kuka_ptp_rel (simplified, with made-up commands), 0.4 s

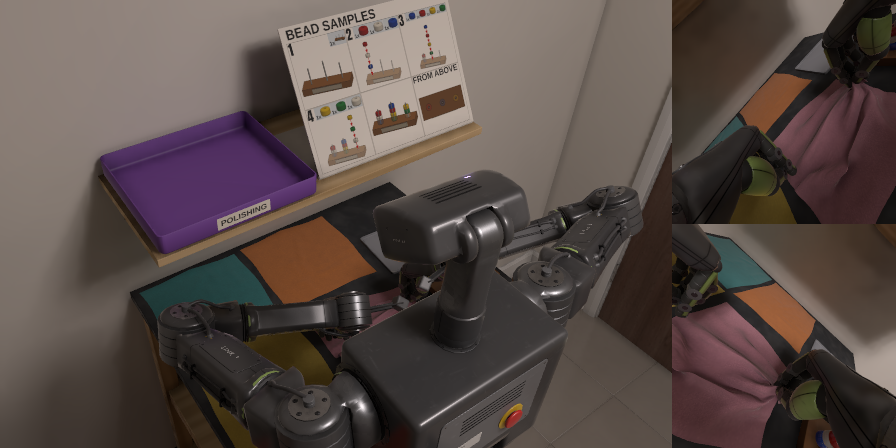R joints 86 78 -114 140 30 -57 74, 356 -254 51, -1 1 -100, 99 13 -1, 0, tips 19 52 119, 24 60 127, 6 45 124, -13 47 121, -28 49 109. L joints 78 13 -102 121 -146 86 -85, 358 -57 52, 0 0 -100, -95 32 0, 0, tips 12 -52 120, 23 -44 124, 3 -57 126, -13 -51 122, -28 -53 109. Torso joints 398. Base. Camera -353 470 1119, 62 -44 -65, -57 -82 2

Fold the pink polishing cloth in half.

R: PTP_REL {A1 0.28, A2 0.23, A3 0.21, A4 0.13, A5 0.56, A6 -0.09, A7 -0.41}
L: PTP_REL {A1 0.25, A2 0.02, A3 0.27, A4 0.00, A5 0.38, A6 0.03, A7 -0.17}
L: SET_thumb({thumb_x -0.6, thumb_y 5.4, thumb_z 1.5})
L: SET_index({index_x 0.8, index_y -2.5, index_z 1.2})
L: SET_middle({middle_x 0.1, middle_y -1.0, middle_z 0.0})
